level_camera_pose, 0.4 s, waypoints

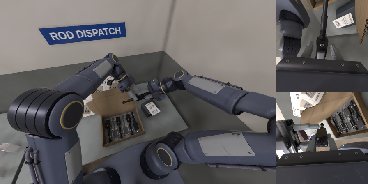R 21 411 337, -80 60 9, 56 79 -27, 30. L -9 412 345, 57 78 -26, 23 16 96, 50. Base. Head -23 48. Camera 1588, 0 75 67, 100 0 0
R505603334420560509556579473030 L498603336557578474523516596050 B500500500 E500500

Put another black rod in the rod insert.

R505603334420560509556579473000 L498603336557578474523516596010
